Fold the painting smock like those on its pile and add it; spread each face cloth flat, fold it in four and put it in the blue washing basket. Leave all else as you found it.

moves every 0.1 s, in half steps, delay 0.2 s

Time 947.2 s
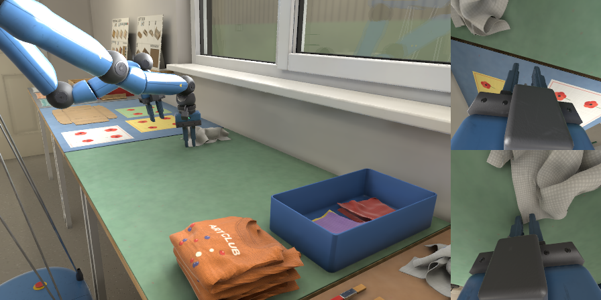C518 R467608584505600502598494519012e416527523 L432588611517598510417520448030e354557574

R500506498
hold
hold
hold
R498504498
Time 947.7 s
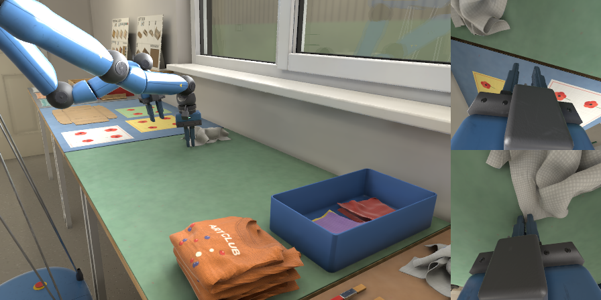C518 R468608584506600502598494519008e417527523 L432588611516598510417519448030e354557574

R498506498
hold
hold
R500504498
hold
hold
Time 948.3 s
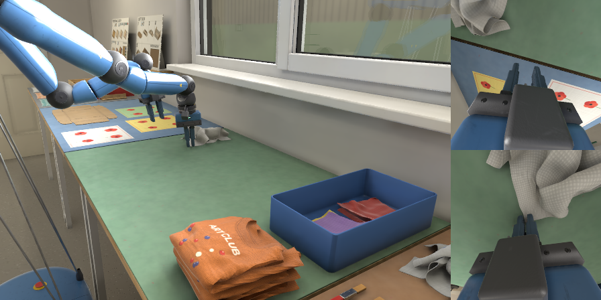C518 R467608584506600502598494519008e416527523 L432588611516598510417519448030e354557574

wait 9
R498502498
hold
R500504498
hold
hold
hold
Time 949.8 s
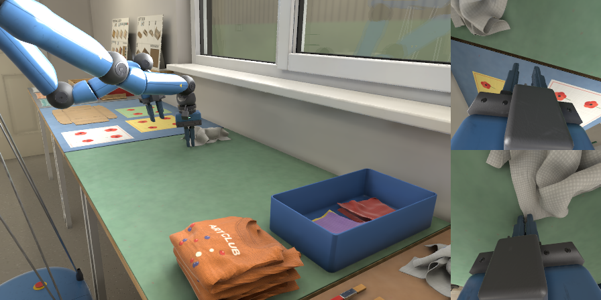C518 R467608584506600502598494519007e416528523 L432588611516598510417519448030e354557574

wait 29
R500500500500500500497
hold
R498498498500498500500
R498494498500496500507
R500494500500492500500
R498496500500488502517
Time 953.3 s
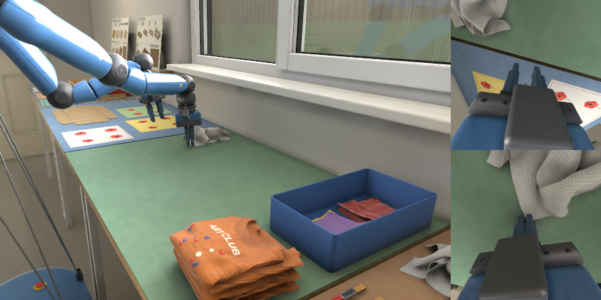C518 R467608584506600502598494519006e416529522 L432588611516598510417519448030e354557574

R498494500500482502500
R500492500500478500506
R498494498500476500500
R498494500500476500506
R498496500500482500500
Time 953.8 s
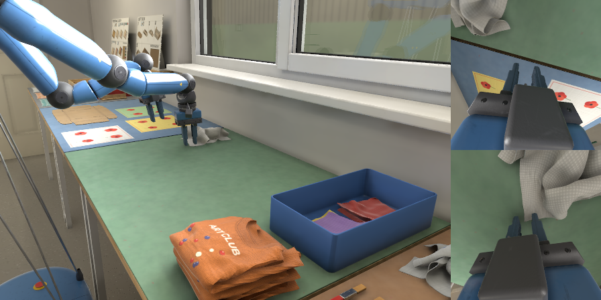C518 R467606584505600503594495535026e416530521 L432588611516598510417519448030e354557574

R500496500500488500500
hold
hold
hold
R500502500
R502504500500498502503
